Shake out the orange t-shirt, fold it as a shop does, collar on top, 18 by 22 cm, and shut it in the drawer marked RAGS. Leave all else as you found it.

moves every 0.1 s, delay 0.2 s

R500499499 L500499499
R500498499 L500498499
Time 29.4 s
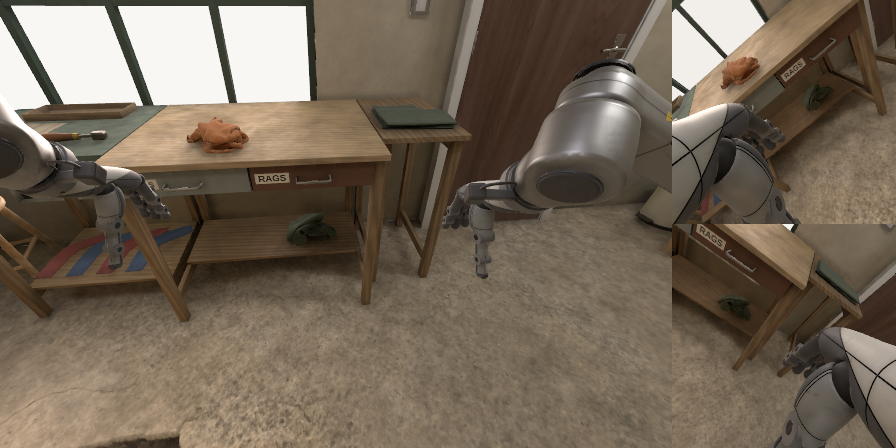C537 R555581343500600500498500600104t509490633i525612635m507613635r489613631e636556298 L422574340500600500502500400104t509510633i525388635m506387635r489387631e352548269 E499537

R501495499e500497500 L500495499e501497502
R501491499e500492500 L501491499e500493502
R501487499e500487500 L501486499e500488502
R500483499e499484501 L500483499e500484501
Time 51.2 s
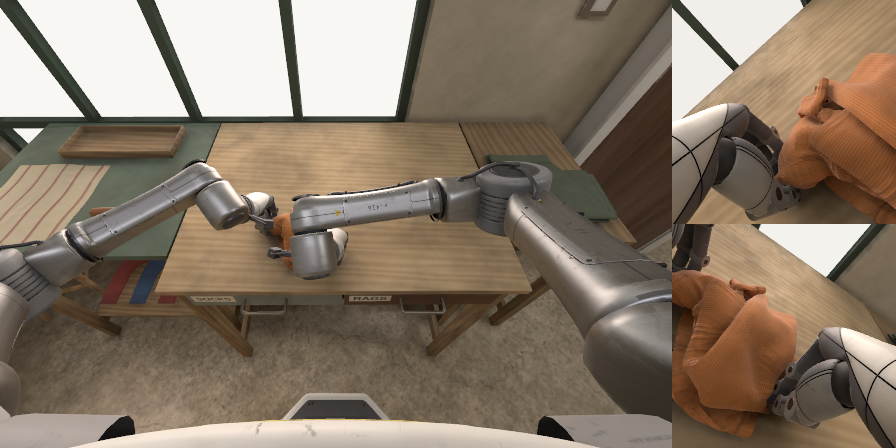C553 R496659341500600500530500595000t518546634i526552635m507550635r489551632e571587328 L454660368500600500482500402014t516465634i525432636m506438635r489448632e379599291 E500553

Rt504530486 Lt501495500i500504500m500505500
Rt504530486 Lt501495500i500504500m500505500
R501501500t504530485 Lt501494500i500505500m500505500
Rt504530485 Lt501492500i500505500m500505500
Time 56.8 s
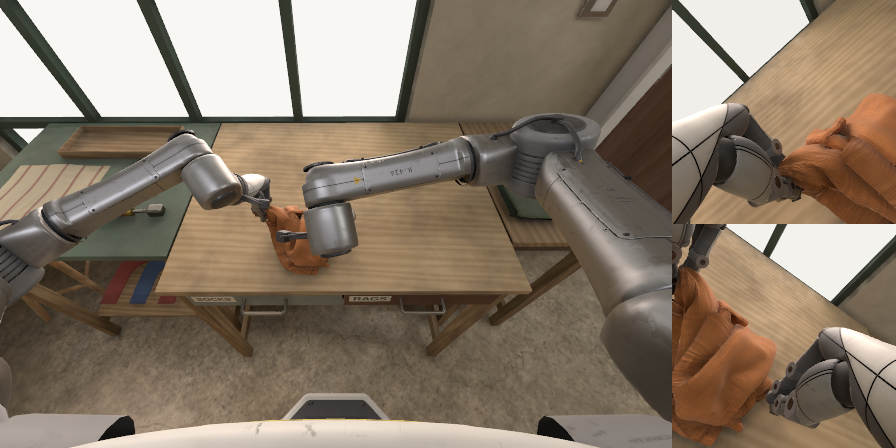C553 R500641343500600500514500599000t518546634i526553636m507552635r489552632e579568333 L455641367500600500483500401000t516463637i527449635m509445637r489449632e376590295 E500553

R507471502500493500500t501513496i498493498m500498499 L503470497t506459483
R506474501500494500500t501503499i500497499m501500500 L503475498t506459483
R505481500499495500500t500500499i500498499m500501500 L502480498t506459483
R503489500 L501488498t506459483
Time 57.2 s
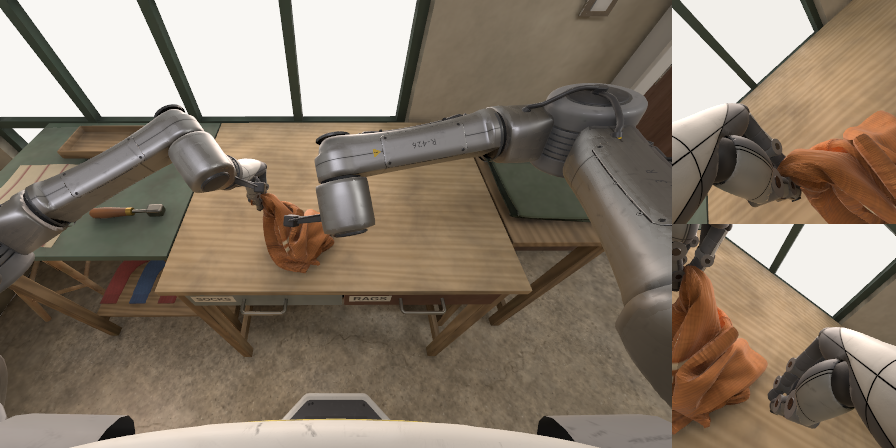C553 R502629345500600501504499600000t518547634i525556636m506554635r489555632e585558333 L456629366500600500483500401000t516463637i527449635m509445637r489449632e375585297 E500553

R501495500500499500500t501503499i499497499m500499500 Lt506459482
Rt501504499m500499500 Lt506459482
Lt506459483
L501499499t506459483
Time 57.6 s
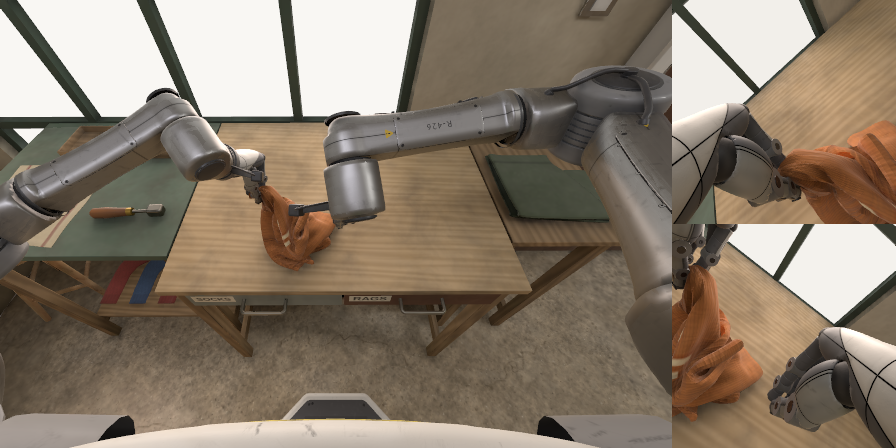C553 R503624345500600500500500600000t518546634i526556636m507554635r489555632e587553333 L456624366500600500483500401000t516463637i527449635m509445637r489449632e375582299 E500553

Lt506459483
Lt506459483
Lt506459482
Lt506459482
Lt506459483
Lt506459483
Lt506459483
Lt506459483
Lt506459482
Lt506459482
Lt506459483
Rt501503499 Lt506459483
Ri499498499 Lt506459483
Lt506459483
R503497498t500500499i500501500m500503500r500503500 L502495499501500500500t506459482
R507493498502498501500t497484502i502515503m501515503r500513502 L504487498502501500500t506459482
R512487496504495501500t494466501i502530502m501535502r500532502 L506477496503502499500t506459483
R517481495505493502500t494464500i501537500m500535500r500533500 L509467495505503499500t506459483
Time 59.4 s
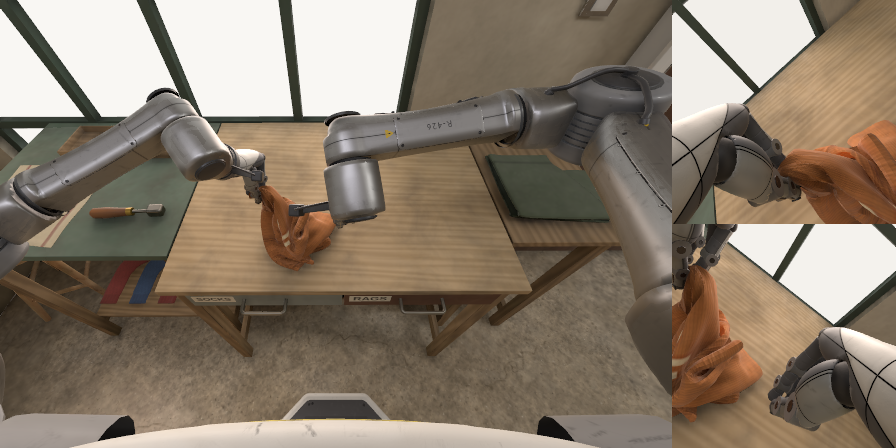C553 R504624345500600500500500600000t518546634i525557636m506554635r489556632e588553333 L456624366500600500483500401000t516463637i527449635m509445637r489449632e375582299 E500553

R520477494506492502500t496473498i499523498 L511460494506503498500t506459483e500489506
R522476493506491502500i498514497m499513498r500511498 L511458494506503498500t506459483e500489506
R522477494506491502500r500508499 L511458495506504498500t506459483e501487507
R521477494506492503500r500506499 L511458495506504498500t506459483
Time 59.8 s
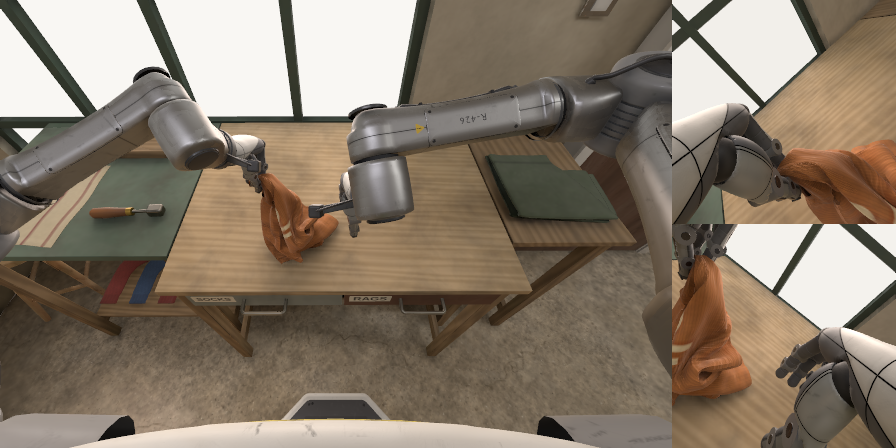C553 R509617344497600507491493599069t512508635i527594637m507592636r489591633e597547330 L459611365502600507480507402000t516463637i527449635m509445637r489449632e374578300 E500553

R521477494506492502500t500501500i499500500 L510459495506503498500t506459483
R521476494506491502500t500501500 L510459495506503498500t506459482
R521476494506491502500 L510459495507503498500t506459482
R521477494506492503500 L510459494507503498500t506459483
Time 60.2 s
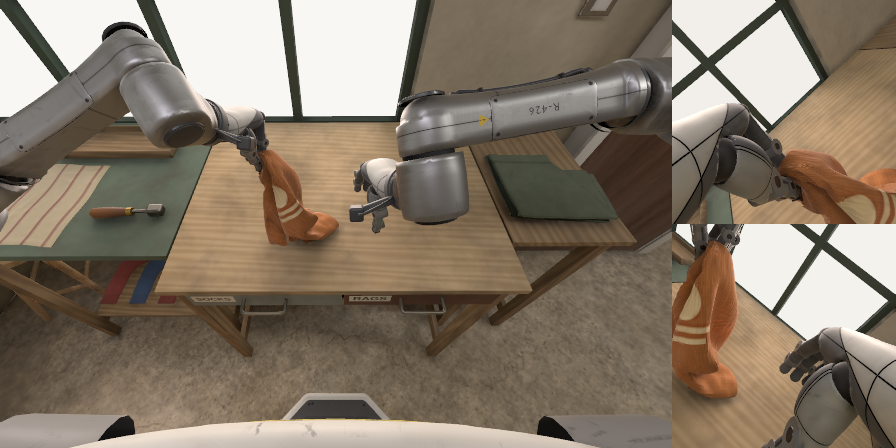C553 R519606342492598516478482596080t511503634i525599635m506599635r489599631e614538320 L464592363506598516475517405000t516463637i527449635m509445637r489449632e374569304 E500553

R521477494506492503500 L510459494506504498500t506459483e505486508
R521477494506491502500 L510458495506504498500t506459483e507485509
R521477494506491502500 L510459495506503498500t506459483e508486510
R521477495506492503500 L510459495506503498500t506459483e506482509
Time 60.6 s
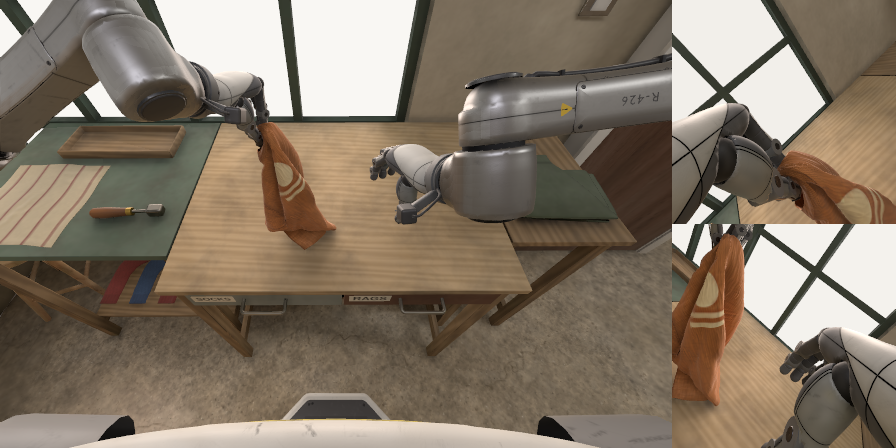C553 R527596340486596524467473590079t511504634i525599635m506599635r489599631e629530306 L468576362510596525471527408000t516463637i527449635m509445637r489449632e375562307 E500553

R520477495506492503500 L510459494506503498500t506459483m496513493e506484509
R520476494506491502500 L510459494507503498500t506459483
R520477494506491502500 L510460494507504498500t506459483
R521477495506491503500 L509459495506504498500t506459483
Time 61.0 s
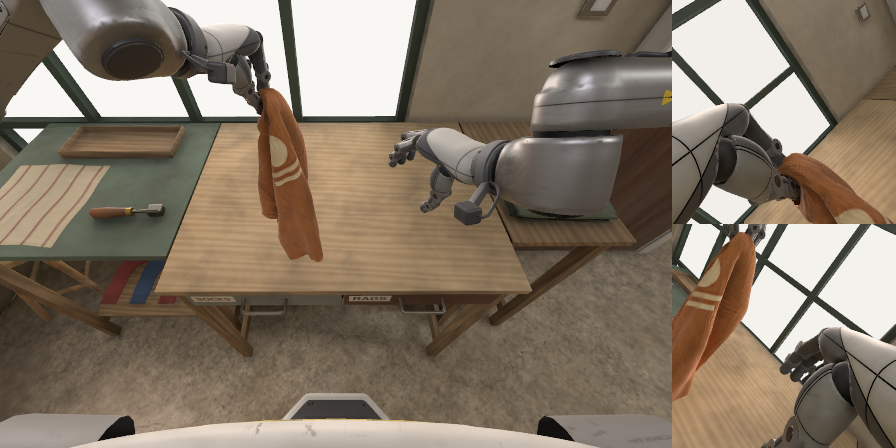C553 R534588339481594529458465584079t511504634i525599635m506599635r489599631e638525292 L471561361513594532468535412000t516462637i527449635m509445637r489449632e377556310 E500553

R521478495506492503500 L509459495506503498500t505459482
R521477495506492502500 L509459495506503498500t505459482
R518479495505492502500 L508463495506503498500t505459482
R514483496504493502500 L506471496505503498500t505459482
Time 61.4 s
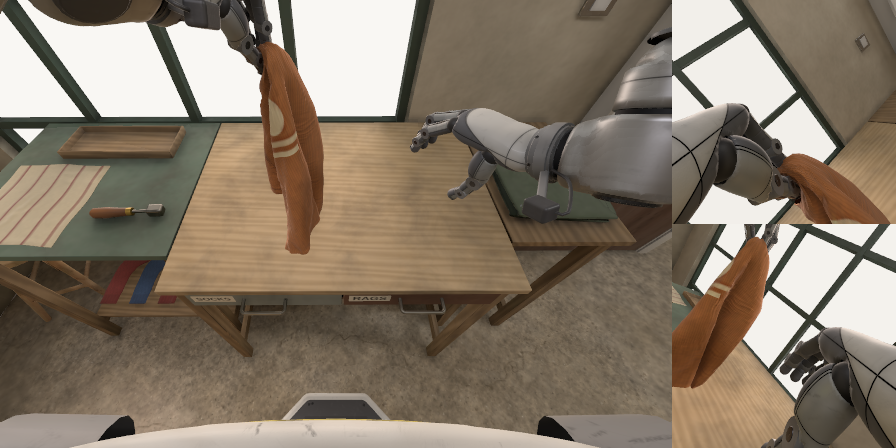C553 R542578338474590535450456575079t511504634i525599635m506599635r489599631e647520271 L476544359517590540465543417000t516462637i527448635m507445637r489449632e380548313 E500553

R509489498503496502500 L504481497t505459482e506497505
L501491499t505459482e505500504
L499497500501500500500t505459482
R499499499 Lt505459482
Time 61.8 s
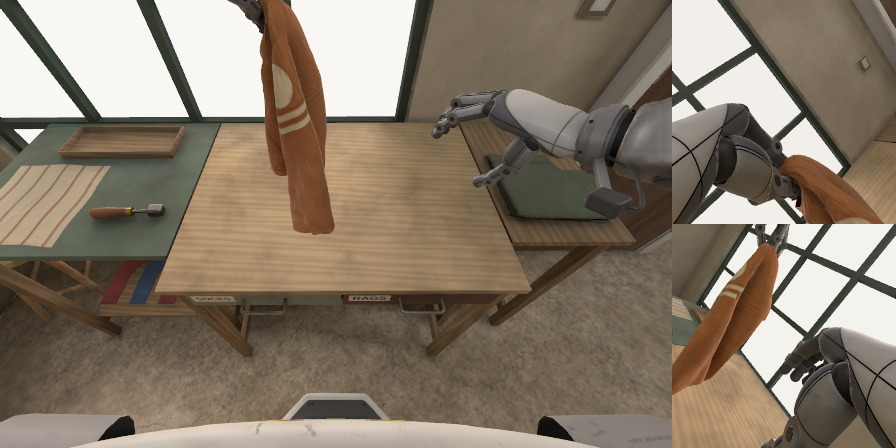C553 R549571337468587538444450567079t511504634i525599635m506599635r489599631e650518257 L479532359520587545463549421000t516462637i527448635m507445637r489449632e382542316 E500553

R499499498 Lt505459482
Lt505459482
Lt505459482
Lt505459482
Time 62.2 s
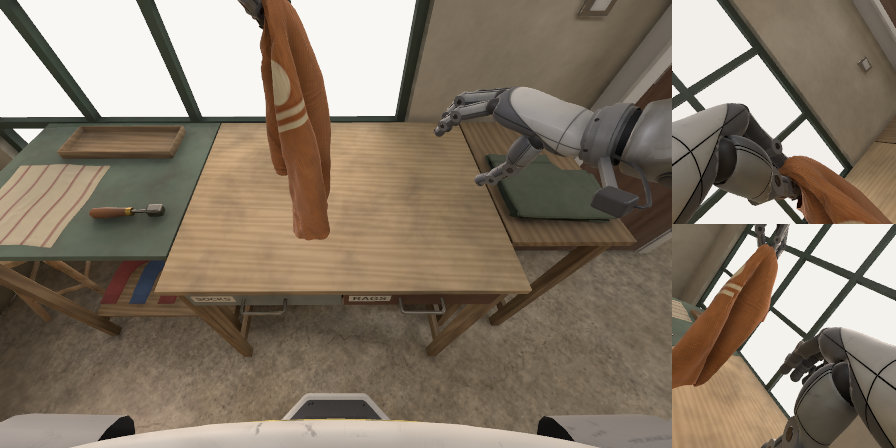C553 R549571337468587538444450566079t511504634i525599635m506599635r489599631e650518256 L479531359520587545463550422000t516462637i527448635m507445637r489449632e383542316 E500553

R498500498 L498500498t505459482
Lt505459482
R498499498 Lt505459482
Lt505459482
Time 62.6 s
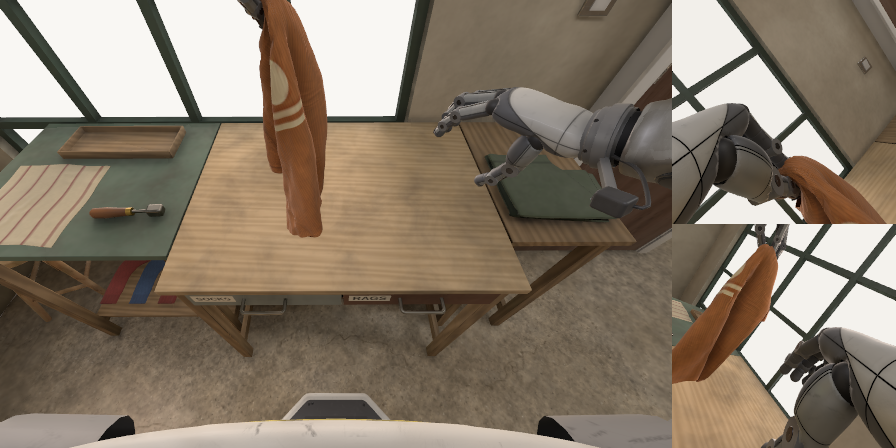C553 R549571336468587538444450567079t511504634i525599635m506599635r489599631e650518256 L479531359520587545463550422000t516462637i527448635m507445637r489449632e383542315 E500553

Lt505459482
R499499499 Lt505459482
Lt505459482 E502493
Lt505459482 E509472
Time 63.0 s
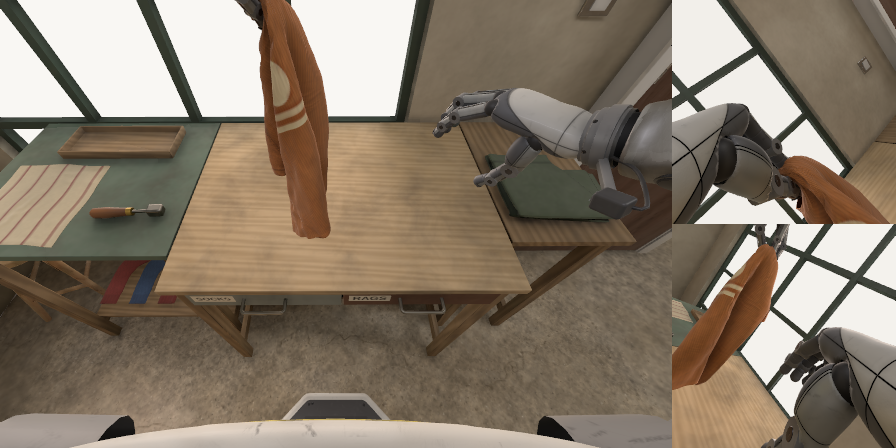C553 R548571336468587538444450566079t511504634i525599635m506599635r489599631e650518257 L478531358520587545463550422000t516462637i527448635m507445637r489449632e382543315 E500553

Lt505459482 E517447
Lt505459482 E523432
Lt505459482 E520438
Lt505459482
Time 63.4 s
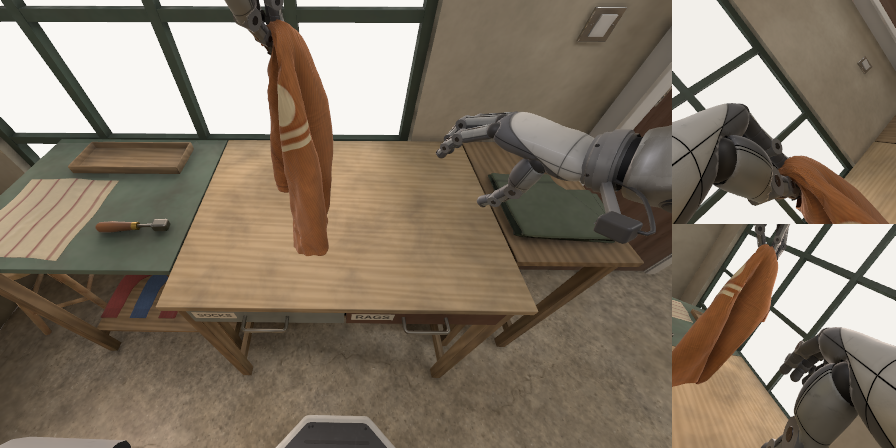C546 R552573333469587539447450569079t511504634i525599635m506599635r489599631e651520249 L483534358522587545460550423000t516462637i527448635m507445637r489449632e386545318 E502546

Lt505459482
Lt505459482
Lt505459482
Lt505459482
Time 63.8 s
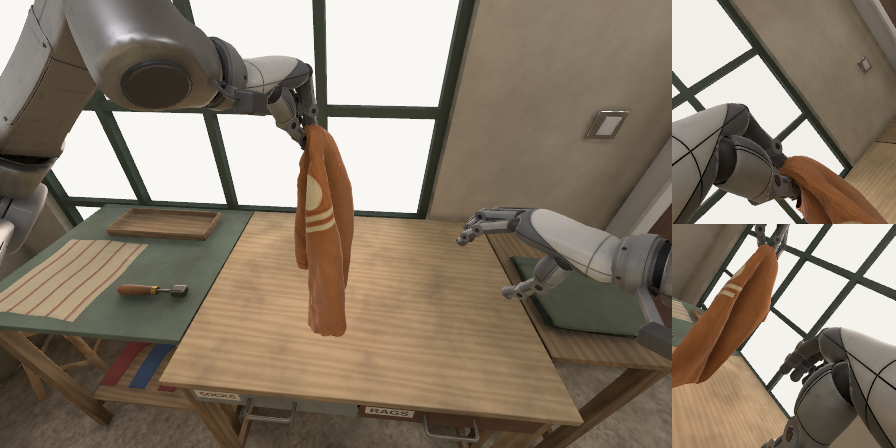C536 R558577328472587541451450571079t511504634i525599635m506599635r489599631e652524239 L491537357525587543456550425000t516462637i527448635m507445637r489449632e391548323 E506536

Lt505459482
Lt505459482
Lt505459482
Lt505459482
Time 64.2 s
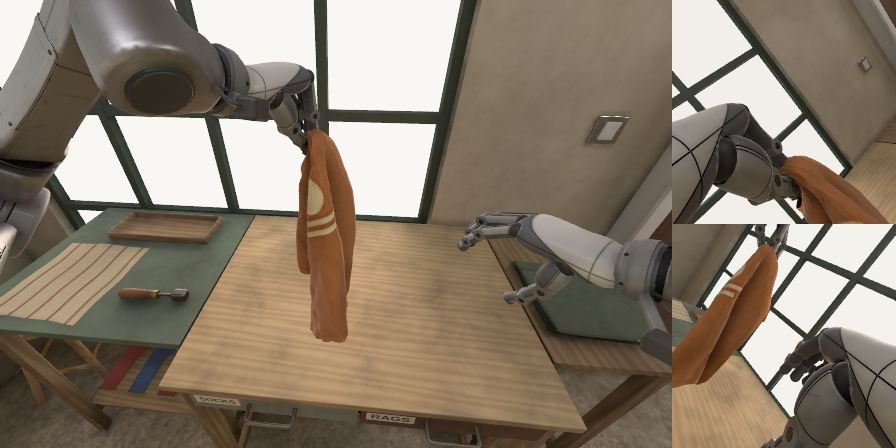C536 R558577328472587541451450572079t511504634i525599635m506599635r489599631e652524239 L491537357525587543456550425000t516462637i527448635m507445637r489449632e391549323 E506535

Lt505459482
Lt505459482
Lt505459482
Lt505459482
Lt505459482
Lt505459482
Lt505459482
Lt505459482
Lt505459482
Lt505459482
Lt505459482
Lt505459482
Lt505459482
L500499502t505459482
L502500510t505459482
L505501520t505459482
L508502530t505459482
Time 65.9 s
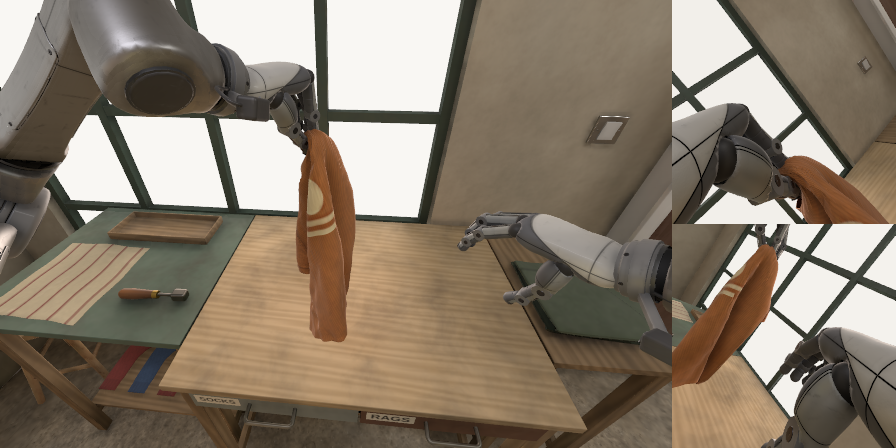C536 R558577328472587541451450572079t511504634i525599635m506599635r489599631e652524239 L491537357525587543456550425000t516462637i527448635m507445637r489449632e391549323 E506535

L509503536t505459482
L509504538t505459482
L509503538t505459482e516511509
L509502538t505459482
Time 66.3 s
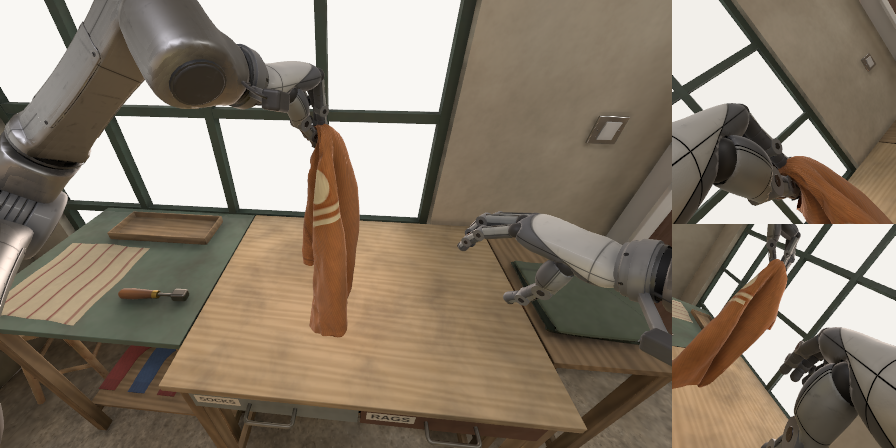C536 R558577328472587541451450572079t511504634i525599635m506599635r489599631e652524239 L494538369524587543455549425000t516462637i527448635m507445637r489449632e395551325 E506535

L510502538501500499500t505459482
L510503538t505459482
L509503538t505459482
L509502539t505459482
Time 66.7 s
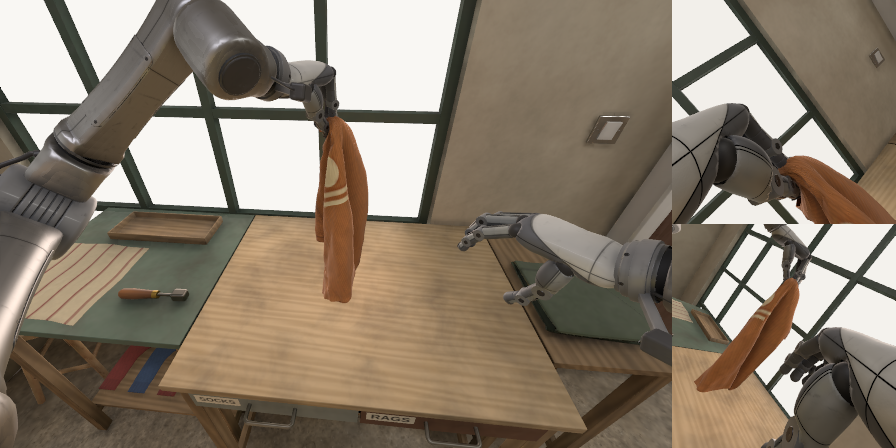C536 R558577328472587541451450572079t511504634i525599635m506599635r489599631e652524239 L498540385525587543455549425000t516462637i527448635m507445637r489449632e401553329 E506535

L509502539t505459482e522505509
L509503538t505459482e524506509
L510503538t505459482
L510502538t505459482
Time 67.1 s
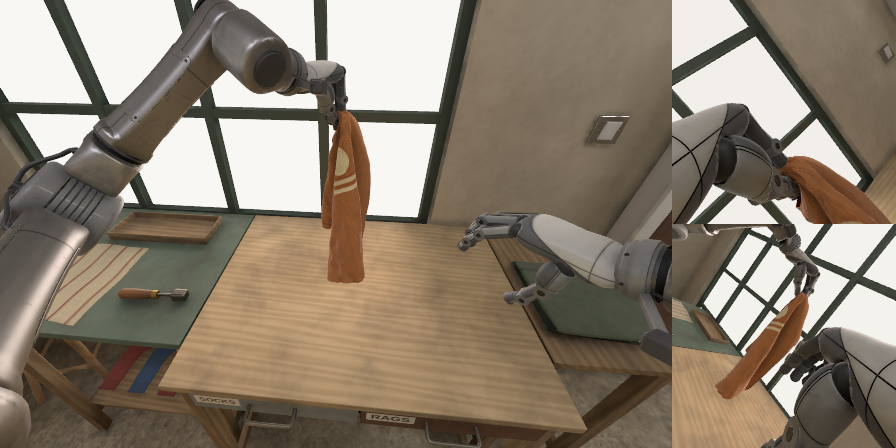C536 R558577328472587541451450572079t511504634i525599635m506599635r489599631e652524239 L502542402525587543455549425000t516462637i527448635m507445637r489449632e409554332 E506535

L509502537501499499500t505459482
L508504536t505459482
L508507533501500499500t505459482
L506515527501500499500t505459482
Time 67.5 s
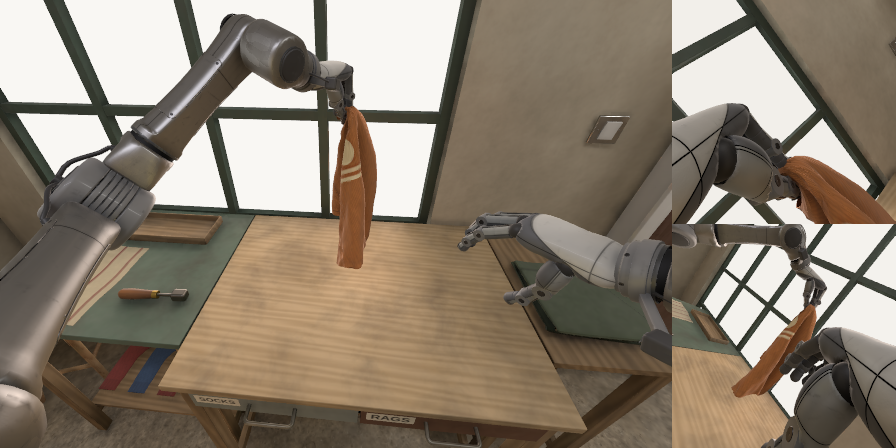C536 R558577328472587541451450572079t511504634i525599635m506599635r489599631e651524239 L506544418525587542456549425000t516462637i527448635m507445637r489449632e419554336 E506535

L504522520t505459482
L501530512t505459482e507521500
L500535505t505459482e501522499
L499538499t505459482e494518498
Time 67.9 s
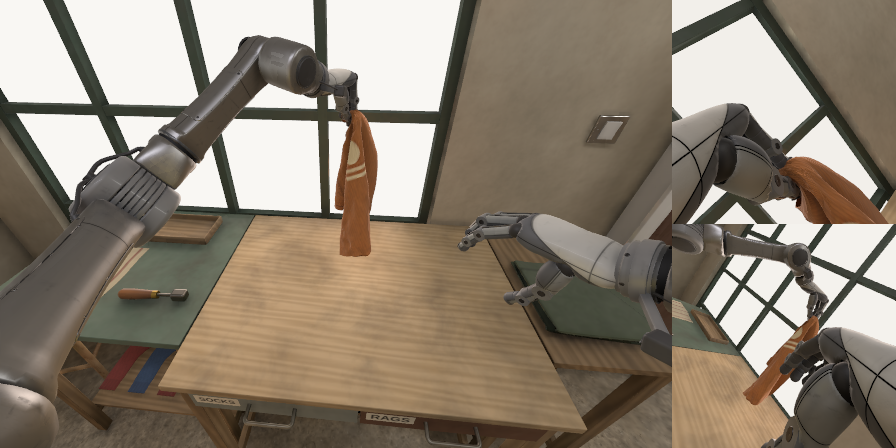C536 R558577328472587541451450572079t511504634i525599635m506599635r489599631e651524239 L509550430525587542456549425000t516462637i527448635m507445637r489449632e426555337 E506535

L498537494t505459482e490516497
L497535487499499500500t505459482
L497535482497499501500t505459482
L497533478497498501500t505459482
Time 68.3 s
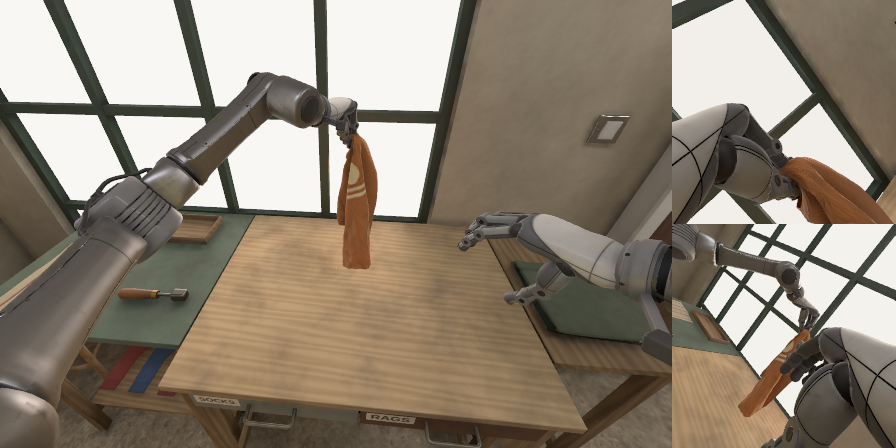C536 R558577328472587541451450572079t511504634i525599635m506599635r489599631e651524238 L510565431525587543456550425000t516462637i527448635m507445637r489449632e424562336 E506535

L497532476497498502500t505459482
L497532475497499502500t505459482
L497532476496499502500t505459482
L497533476496499501500t505459482e493521493
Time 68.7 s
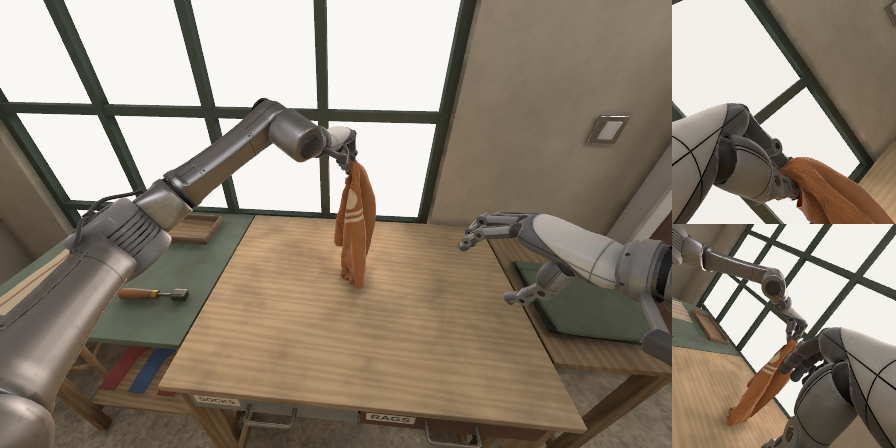C536 R558577328472587541451450572079t511504634i525599635m506599635r489599631e651524239 L509580423523588541457547423000t516462637i527448635m507445637r489449632e418570334 E506535

L497533476497498501500t505459482e495522493
L497533476497498501500t505459482e493521492
L497532476497499502500t505459482e495518493
L497532476497499502500t505459482
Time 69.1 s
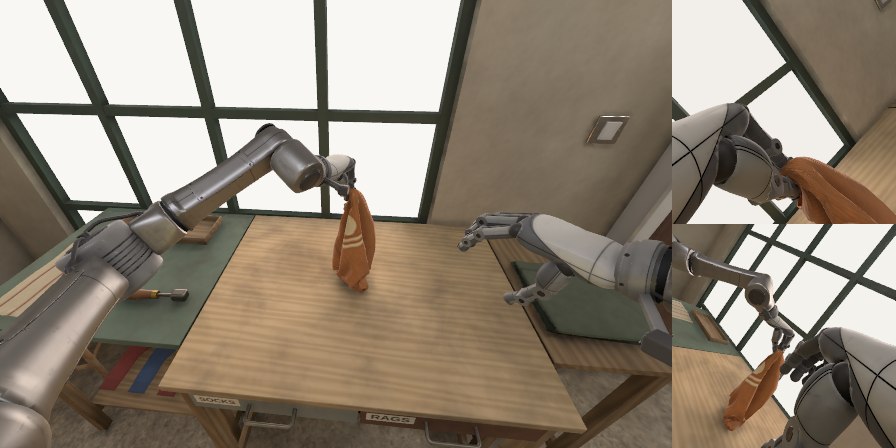C536 R558577328472587541451450572079t511504634i525599635m506599635r489599631e651524239 L508594413520591537458543420000t516462637i527448635m507445637r489449632e413578331 E506535

L497532476497499502500t505459482
L497532475497498501500t505459482
L497531475496498501500t505459482
L497530473496498502500t505459482
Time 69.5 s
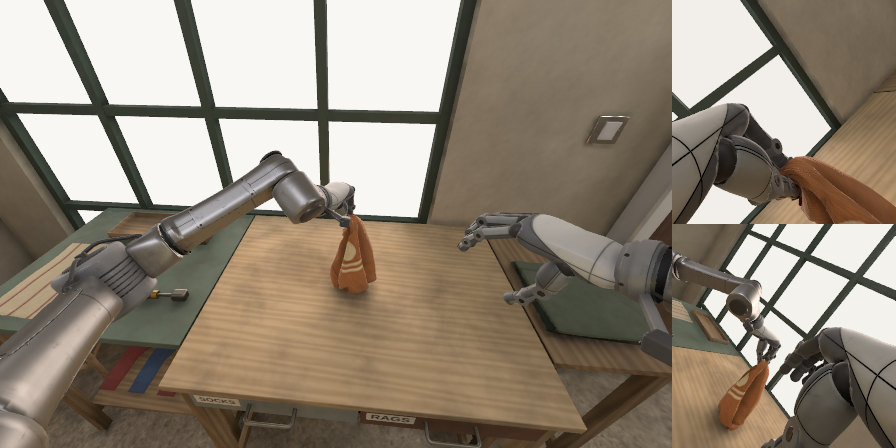C536 R558577328472587541451450572079t511504634i525599635m506599635r489599631e651524239 L507608404517592534459538417000t516462637i527448635m507445637r489449632e410586327 E506535

L497528471496497502500t505459482e498519491
L497526469495496502500t505459482e499520490
L497524468495495502500t505459482
L496523467494494502500t505459482
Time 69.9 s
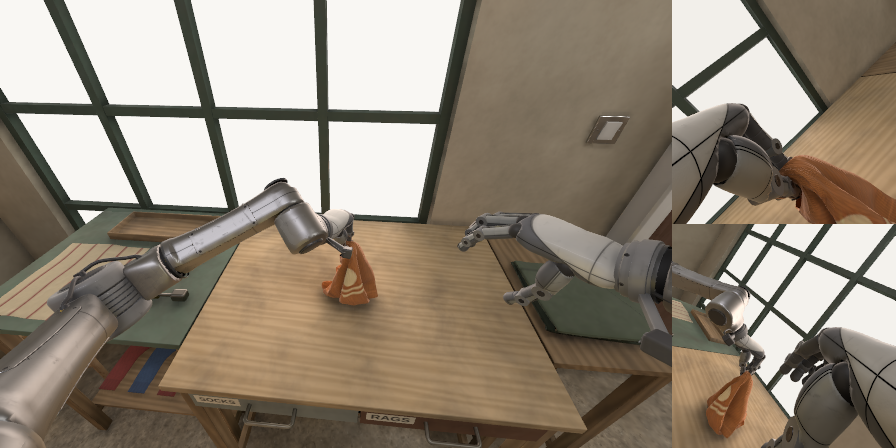C536 R558577328472587541451450572079t511504634i525599635m506599635r489599631e651524239 L506621393514594530461533414000t516462637i527448635m507445637r489449632e408593323 E506535

L496523467494494502500t505459482
L496523467494495502500t505459482
L497523467495495502500t505459482
L496523467494494502500t505459482e504518490
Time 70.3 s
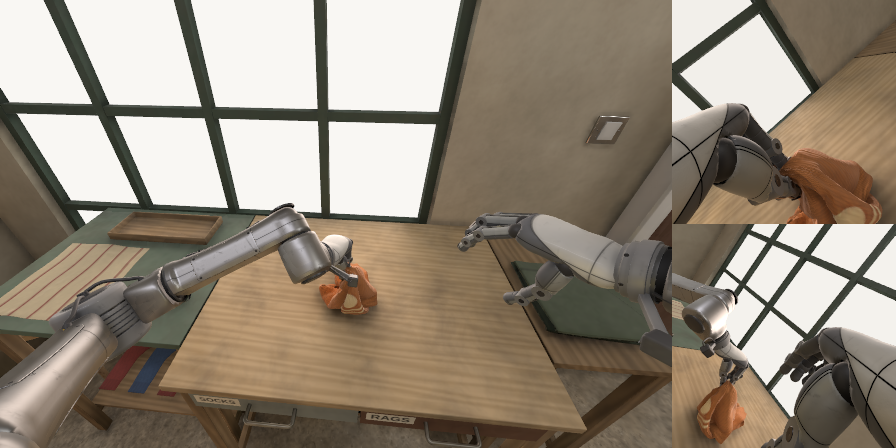C536 R558577328472587541451450572079t511504634i525599635m506599635r489599631e651524239 L505631380510597524467526409000t516462637i527448635m507445637r489449632e407600319 E506535

L496522467494494502500t505459482e505519490
L497523467494495502500t505459482e504518490
L497523467495495502500t505459482e504516490
L496523467495494502500t505459482e505516489
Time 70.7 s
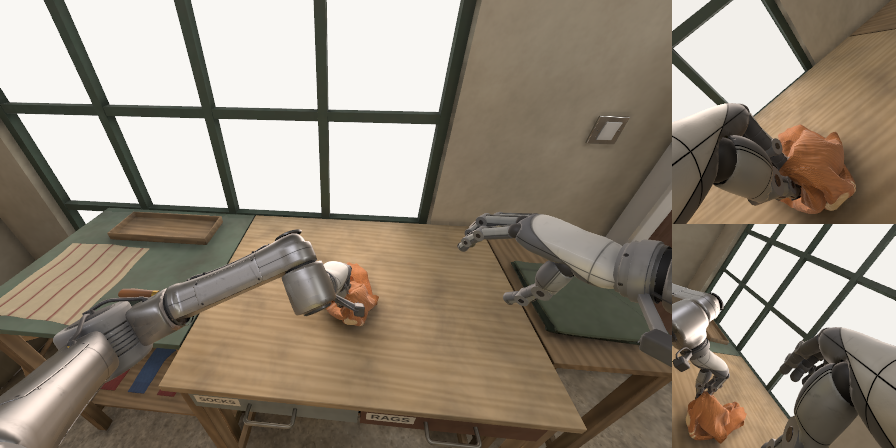C536 R558577328472587541451450572079t511504634i525599635m506599635r489599631e651524239 L504641366506598517474518405000t516462637i527448635m507445637r489449632e408607315 E506535

L496523466494494502500t505459482e506516489
L496522466492493502500t505460482e506509495
L496519469492493502500t505460482e505499503
L497515476494494501500t505460482e504492508
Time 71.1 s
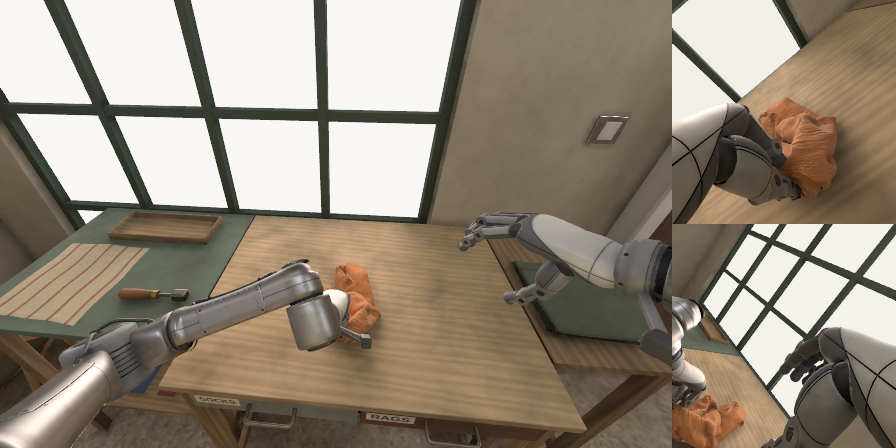C536 R558577328472587541451450572079t511504634i525599635m506599635r489599631e651524239 L503651352503600510482510402000t516462637i527448635m507445637r489449632e409614310 E506535

L498509484496496501500t505460483e503492508
L498504492497498501500t505460483e502495505
Lt505460483
Lt505460483
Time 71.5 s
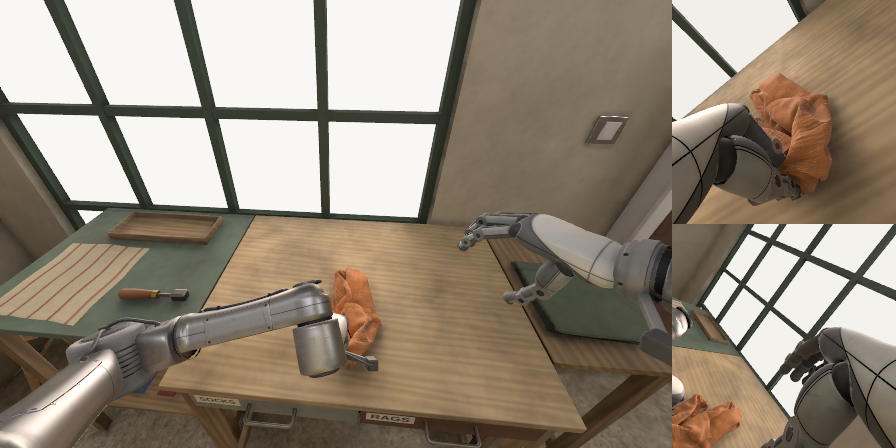C536 R558577328472587541451450572079t511504634i525599635m506599635r489599631e651524239 L502658341500600501490501400000t516462637i527448635m507445637r489449632e411613312 E506535

Lt505460483
Lt505460483 E500502
Lt505460483 E495518
Lt505460483 E486543
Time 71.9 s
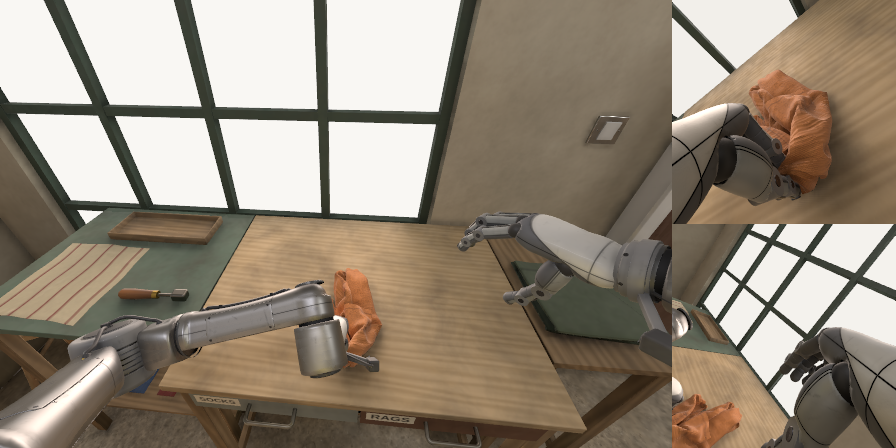C536 R558577328472587541451450572079t511504634i525599635m506599635r489599631e651524239 L501658341500600500491500400000t516462637i527448635m507445637r489449632e411612312 E506535

Lt505460483 E479565
Lt505460483 E477568
Lt505460483 E484549
Lt505460483
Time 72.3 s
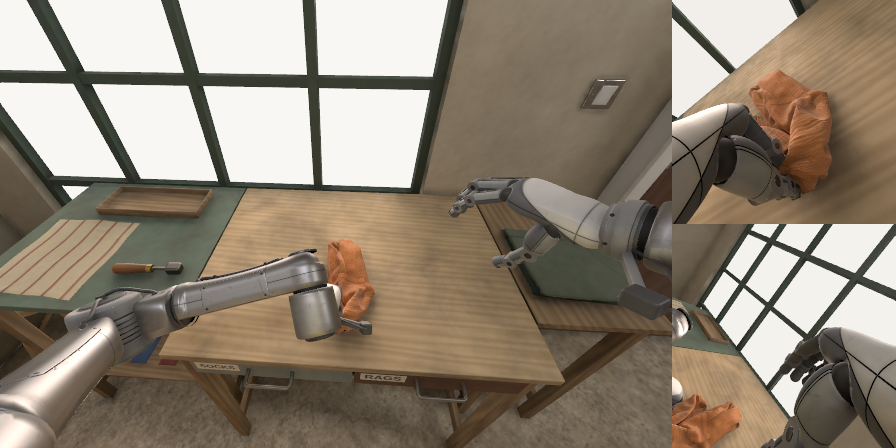C545 R553574333469587539447450569079t511504634i525599635m506599635r489599631e651520249 L495655343500600500496500400000t516462637i527448635m507445637r489449632e406609309 E503545

Lt505460483
Lt505460483
Lt505460483
Lt505460483
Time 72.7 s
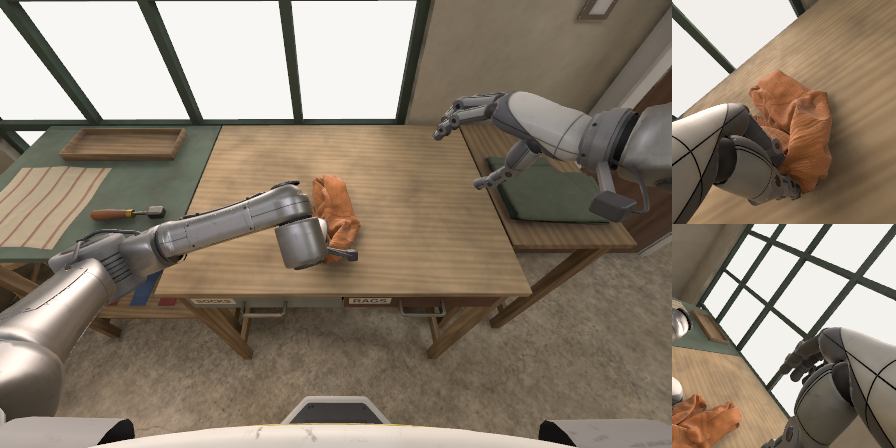C553 R548571336468587538444450567079t511504634i525599635m506599635r489599631e650518257 L491652344500600500500500400000t516462637i527448635m507445637r489449632e403606307 E500553

Lt505460483
Lt505460483
Lt505460483
Lt505460483
Lt505460483
Lt505460483
Lt505460483
Lt505460483
Lt505460483
Lt505462484i494513494m499511494r500499500
Lt502479492i497502499m500498498r499489501
Lt498507498i498480502m500481500r499477501
Lt497520498i498469500m500470499r500466501
Lt496528499i499471498r500478499
Lt497519499i499483498m500487498r500489498
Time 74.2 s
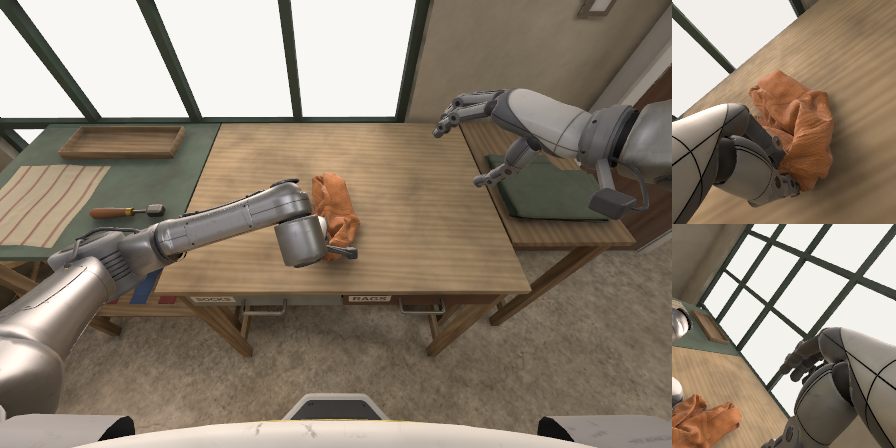C553 R548571336468587538444450567079t511504634i525599635m506599635r489599631e650518257 L491652344500600500500500400002t517458635i526441637m507438637r488437632e403606306 E500553

Lt499507499i499494500m500496499r500497499
Lt500501500i500499501
hold
hold
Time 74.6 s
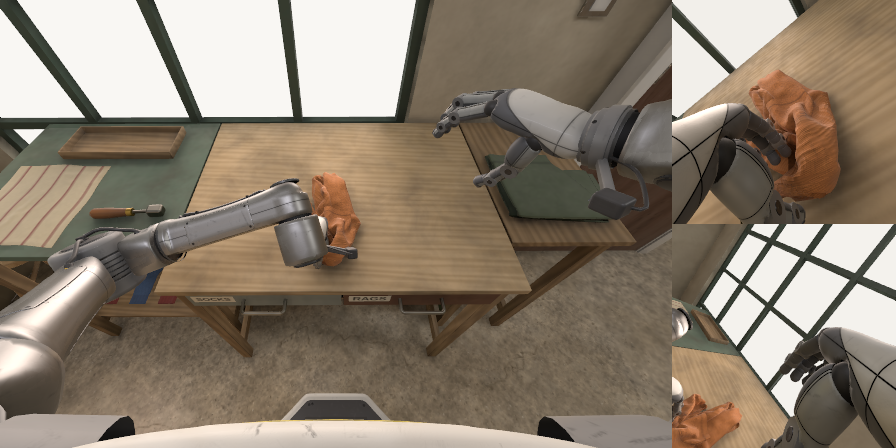C553 R548571336468587538444450567079t511504634i525599635m506599635r489599631e650518257 L491652344500600500500500400055t513485634i525413635m507414635r488414631e403606306 E500553

hold
hold
R497507501498502499500t500503500i500497500m500497500r500498500 L499497499e499496503
R495515504496504498500t501506500i500494500m500494500r500494500 L498496499e498491506
R492524507493506496500t501509500i500491500m500491500r500491500 L497494499e497488508
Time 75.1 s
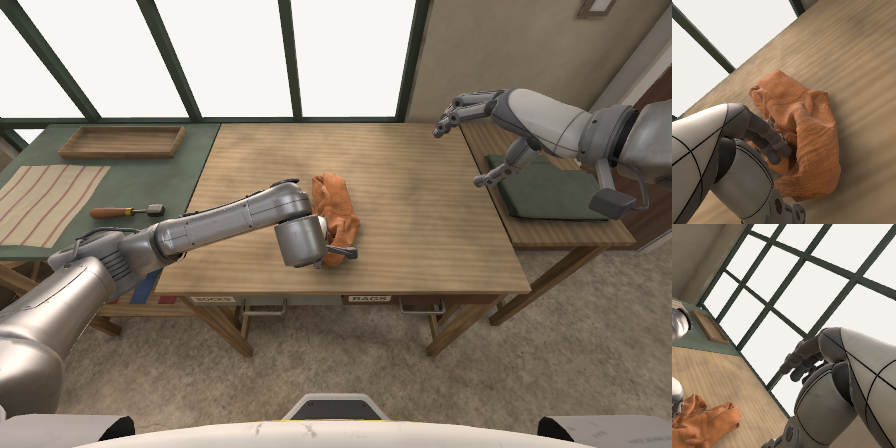C553 R548571336468587538444450567079t511504634i525599635m506599635r489599631e650518257 L491652344500600500500500400055t513485634i525414636m507414635r488413632e403606306 E500553

R490531509491508495500t501505500i500495500m500495500r500495500 L496492499e496487508
R489534510490510494500t501504500i500495500m500495500r500495500 L496490499e496490506
R489535510490510494500t500499500i501500500m500499500r500495500 L496490499e497493504
R490535509490510494500t500507500i500496500m500498500r500496500 L496490499
